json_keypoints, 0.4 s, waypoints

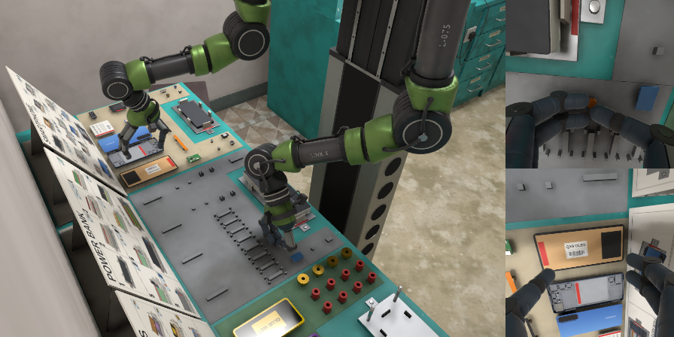R 415 -329 893, 15 0 -99, 99 1 15, 84, tips 0 -51 146, 12 51 146, -12 51 147. L 255 105 810, 0 0 -100, 0 100 0, 1, tips 0 9 129, 12 -9 131, -12 -7 130. Base. Camera 695 623 1670, -42 -61 -67, -83 56 2
{"right": {"points": [396.8, -329.3, 1011.7, 363.2, -329.7, 885.2, 466.5, -329.1, 900.9], "thumb": [0.0, -51.0, 145.6], "index": [11.5, 50.5, 146.3], "middle": [-11.5, 50.6, 146.5]}, "left": {"points": [255.1, 105.0, 930.1, 255.3, 115.5, 810.1, 255.3, 94.9, 810.1], "thumb": [0.0, 9.3, 128.8], "index": [11.5, -9.4, 131.4], "middle": [-11.5, -7.5, 130.1]}, "base": [0.0, 0.0, 0.000]}

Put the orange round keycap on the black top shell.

{"right": {"points": [396.8, -329.2, 1011.7, 363.4, -329.6, 885.2, 466.4, -329.0, 900.9], "thumb": [0.0, -50.5, 145.4], "index": [11.5, 50.2, 146.3], "middle": [-11.5, 50.3, 146.6]}, "left": {"points": [246.5, 86.8, 976.4, 246.6, 97.2, 856.5, 246.6, 77.0, 856.4], "thumb": [0.0, 8.9, 128.6], "index": [11.5, -7.9, 130.3], "middle": [-11.5, -6.9, 130.0]}, "base": [-0.1, 0.1, 0.000]}
